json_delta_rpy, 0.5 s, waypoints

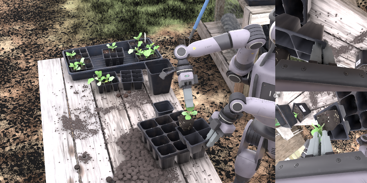R 452 -303 288, 48 44 -76, -63 -43 -65, 9. L 489 -191 170, 23 -36 -90, 53 83 -19, 7. Camera 1716 275 1289, -69 -45 -56, -53 85 -2

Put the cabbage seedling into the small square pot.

{"right": {"position": {"x": -137.3, "y": -144.4, "z": -24.0}, "rotation": {"roll": -1.0, "pitch": -1.4, "yaw": -1.1}}, "left": {"position": {"x": -0.3, "y": -0.3, "z": 0.2}, "rotation": {"roll": 0.0, "pitch": -0.1, "yaw": 0.1}, "grip": 0.00}}
